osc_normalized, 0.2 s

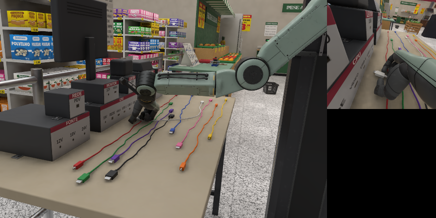R -6 -704 -2, -11 -46 -88, -98 21 2, 12, tips 23 35 128, 23 79 130, 8 53 89, -13 48 80. Base. Camera 1003 -299 341, -93 -27 -25, -29 96 4

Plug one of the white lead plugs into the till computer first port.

[-0.002, -0.002, 0.000, -0.005, -0.003, 0.001, 0.78, -0.002, -0.009, 0.001, 0.000, 0.000, 0.000, 0.000, 0.000, 0.000, 0.000, 0.000, 0.000, 0.000, 0.000, 0.000]
